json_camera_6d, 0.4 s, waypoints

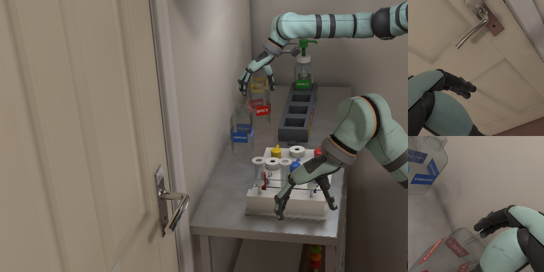R 162 -138 1880, 8 90 44, -97 17 -17, 74, tips 13 -4 104, 18 83 105, 3 83 106. L 188 133 1152, 8 90 43, 99 -11 6, 81, tips 13 10 103, 18 -89 104, 3 -89 105. Base. Camera 828, -7 -90 -44
{"right": {"position": [0.162, -0.138, 1.880], "rotation": [0.226, 0.410, -0.884, -0.971, 0.167, -0.170], "gripper": 0.074, "thumb": [0.013, -0.004, 0.104], "index": [0.018, 0.083, 0.105], "middle": [0.003, 0.083, 0.106]}, "left": {"position": [0.188, 0.133, 1.152], "rotation": [-0.103, -0.425, 0.900, 0.992, -0.114, 0.060], "gripper": 0.081, "thumb": [0.013, 0.010, 0.103], "index": [0.018, -0.089, 0.104], "middle": [0.003, -0.089, 0.105]}, "base": [0.000, 0.000, 0.000]}

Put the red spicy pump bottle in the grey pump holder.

{"right": {"position": [0.164, -0.126, 1.886], "rotation": [0.225, 0.412, -0.883, -0.971, 0.166, -0.170], "gripper": 0.074, "thumb": [0.013, -0.004, 0.104], "index": [0.018, 0.083, 0.105], "middle": [0.003, 0.083, 0.105]}, "left": {"position": [0.188, 0.132, 1.152], "rotation": [-0.103, -0.425, 0.900, 0.992, -0.113, 0.060], "gripper": 0.081, "thumb": [0.013, 0.010, 0.103], "index": [0.018, -0.089, 0.104], "middle": [0.003, -0.089, 0.105]}, "base": [0.000, 0.000, 0.000]}
